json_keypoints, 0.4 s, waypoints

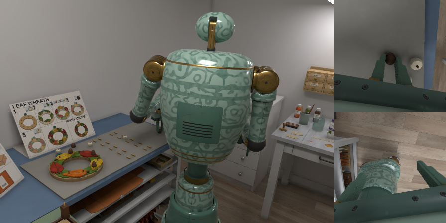R 362 -196 789, 0 0 -100, 0 -100 0, 110. L 409 309 834, 0 0 -100, 69 -73 0, 21. Base. Camera -1131 -106 1530, 92 22 -33, 25 -97 6
{"right": {"points": [361.8, -195.8, 908.9, 361.8, -130.9, 788.9, 361.8, -260.9, 788.9]}, "left": {"points": [408.6, 309.5, 954.4, 422.6, 294.5, 834.4, 394.6, 324.1, 834.4]}, "base": [0.0, 0.0, 0.000]}

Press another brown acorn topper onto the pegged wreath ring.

{"right": {"points": [361.6, -196.0, 908.9, 361.6, -131.0, 788.9, 361.6, -261.0, 788.9]}, "left": {"points": [408.0, 310.1, 964.7, 418.5, 298.8, 844.7, 397.5, 321.0, 844.7]}, "base": [0.1, -0.1, 0.000]}
